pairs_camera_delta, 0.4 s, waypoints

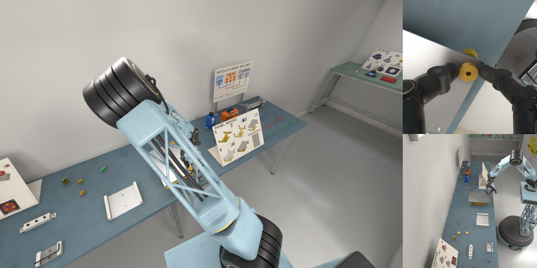R -63 203 973, 0 74 68, 80 41 -45, 24, tips 0 -26 175, 30 94 177, 0 21 178, -30 95 176. Base. Camera 928, 0 -74 -68

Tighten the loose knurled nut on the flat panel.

position x=+1 y=+1 z=+0 rotation rx=-0.2 ry=-34.6 rz=-31.9 grip=+6 thumb thumb_x=+0 thumb_y=-3 thumb_z=+0 index index_x=+0 index_y=+0 index_z=+0 middle middle_x=+0 middle_y=+2 middle_z=+0 ring ring_x=+0 ring_y=+0 ring_z=+0 | base forward=+0 left=+0 turn_left=+0.0
